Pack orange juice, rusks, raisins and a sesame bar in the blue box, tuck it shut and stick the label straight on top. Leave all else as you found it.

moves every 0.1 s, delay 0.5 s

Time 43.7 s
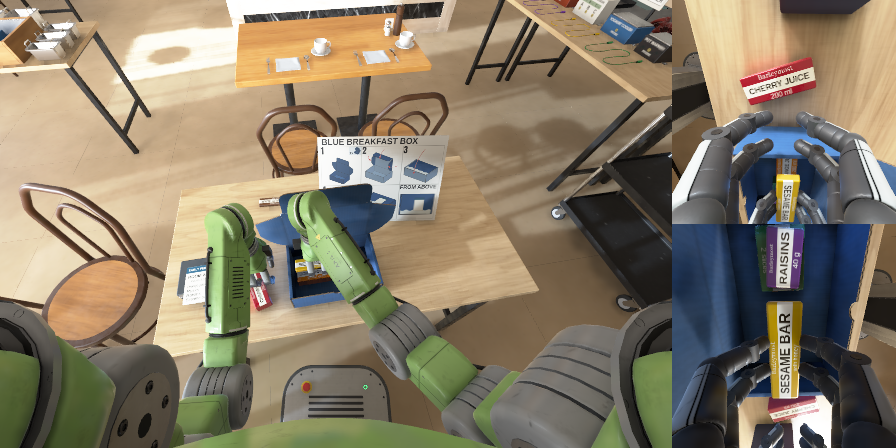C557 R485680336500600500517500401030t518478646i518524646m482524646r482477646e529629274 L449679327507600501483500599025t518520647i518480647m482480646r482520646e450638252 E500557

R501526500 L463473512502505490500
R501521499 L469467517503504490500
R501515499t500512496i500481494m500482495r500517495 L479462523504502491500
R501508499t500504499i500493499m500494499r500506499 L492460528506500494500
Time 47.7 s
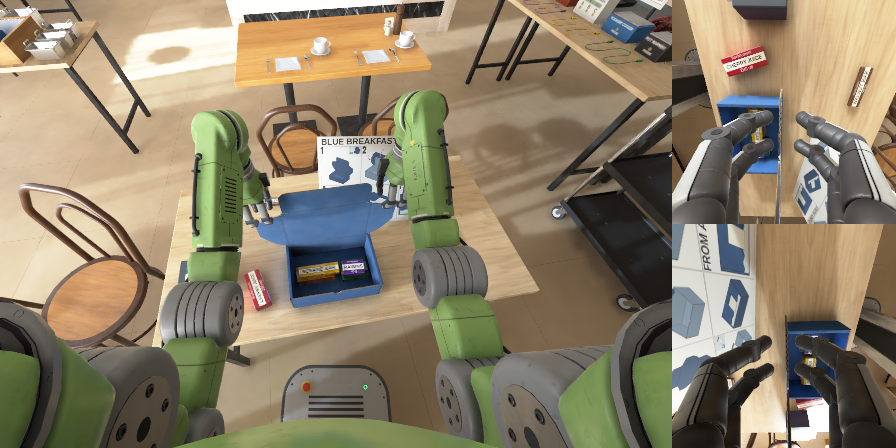C557 R534643366493600499517500401025t518479646i518520647m482520647r482480646e544606294 L451644352507600501483500599025t518520647i518480647m482480646r482520646e449607279 E500557

R501518498t500502500i500497500m500497500r500502500e500507497 L500517497t500496500i500503500m500502500r500498500
R500522498t500505500i500495500m500495500r500505500e500508496 L501521497t500494500i500505500m500504500r500496500e500509499
R500519498i500495500m500495500e500507496 L500519497t500494500i500505500r500496500e500509496
R500518498t500505500i500495500m500495500r500505500 L500517497t500494500i500505500m500504500r500496500
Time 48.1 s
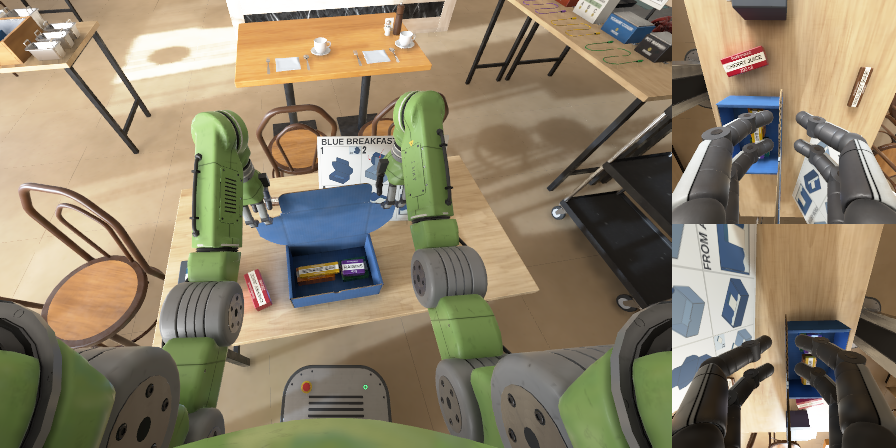C557 R534643366493600499517500401025t518479646i518520647m482520647r482480646e544606294 L451644352507600501483500599025t518520647i518480647m482480646r482520646e449607279 E500557

R500514498t500505500i500495500m500495500r500505500 L500513498t500494500i500505500m500504500r500496500
R500507499i500495500m500495500r500505500 L500507499t500494500i500505500m500504500r500496500
Rt500505500i500495500m500495500r500505500 Lt500494500i500505500m500504500r500496500
Rt500505500i500495500m500495500r500505500 L500500499t500494500i500505500m500504500r500495500
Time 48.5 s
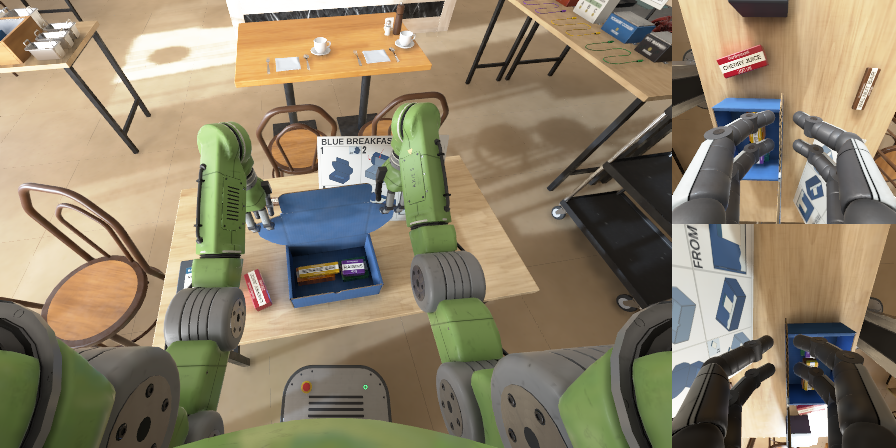C557 R534651366493600499517500402017t518483646i518517647m482517647r482483646e545609292 L451651352507600501483501599016t518515647i518483647m482483646r482517646e449611277 E500557

R500499498500501500500i500494500m500495500r500505500 L501500498500499500500i500505500m500504500
R501499496500507500500t500505500i500494500m500494500r500505500 L501500496500493500500t500499499i500501499m500505500r500495500
R501499494500514500500t500501500i500498499m500498499r500501500 L502499493500487500500i500500499m500505500r500495500
R500500491500520500500t500509495i500488493m500487493r500512494 L503500491500481500500m500500499r500495500
